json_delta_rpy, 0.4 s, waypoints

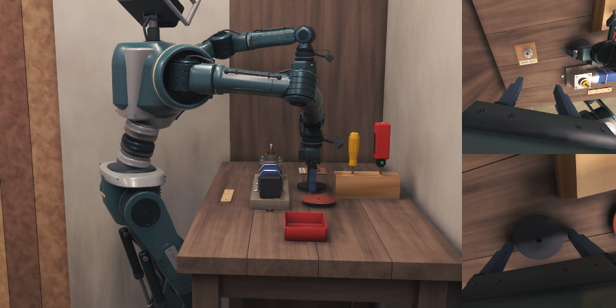R 485 -193 19, 1 1 -100, -49 -87 -1, 110. L 569 -7 283, 0 0 -100, -78 -62 0, 62. Base. Camera -495 -1704 448, 41 89 -18, 91 -42 0

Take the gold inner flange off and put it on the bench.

{"right": {"position": {"x": -11.9, "y": 9.3, "z": 85.0}, "rotation": {"roll": 0.0, "pitch": -0.2, "yaw": 0.1}, "grip": 0.52}, "left": {"position": {"x": 0.0, "y": 0.0, "z": 0.2}}, "base": {"forward": -0.2, "left": -0.1, "turn_left": 0.0}}
